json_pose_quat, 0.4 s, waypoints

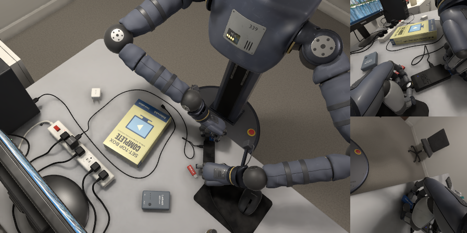R 332 96 1, 25 17 -95, -58 82 -1, 5, tips 21 32 107, 19 60 109, 6 45 63, -10 43 56, -22 41 51. L 436 154 0, -25 -24 -94, -58 82 -5, 7, tips 17 -31 107, 18 -61 109, 6 -45 63, -10 -43 56, -22 -42 51. Base. Camera 828 216 1028, -41 -25 -88, -62 78 7
{"right": {"position": [0.332, 0.096, 0.001], "rotation": [0.148, -0.301, 0.941, 0.044], "gripper": 0.005, "thumb": [0.021, 0.032, 0.107], "index": [0.019, 0.060, 0.109], "middle": [0.006, 0.045, 0.063], "ring": [-0.010, 0.043, 0.056], "little": [-0.022, 0.041, 0.051]}, "left": {"position": [0.436, 0.154, 0.000], "rotation": [0.157, 0.294, -0.940, 0.077], "gripper": 0.007, "thumb": [0.017, -0.031, 0.107], "index": [0.018, -0.061, 0.109], "middle": [0.006, -0.045, 0.063], "ring": [-0.010, -0.043, 0.056], "little": [-0.022, -0.042, 0.051]}, "base": [0.000, 0.000, 0.000]}

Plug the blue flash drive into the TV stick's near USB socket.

{"right": {"position": [0.331, 0.096, 0.001], "rotation": [0.144, -0.300, 0.942, 0.045], "gripper": 0.015, "thumb": [0.019, 0.026, 0.107], "index": [0.017, 0.067, 0.108], "middle": [0.006, 0.045, 0.066], "ring": [-0.010, 0.042, 0.058], "little": [-0.022, 0.041, 0.053]}, "left": {"position": [0.436, 0.154, -0.001], "rotation": [0.159, 0.293, -0.940, 0.076], "gripper": 0.000, "thumb": [0.019, -0.046, 0.099], "index": [0.021, -0.044, 0.099], "middle": [0.007, -0.045, 0.063], "little": [-0.021, -0.041, 0.051]}}
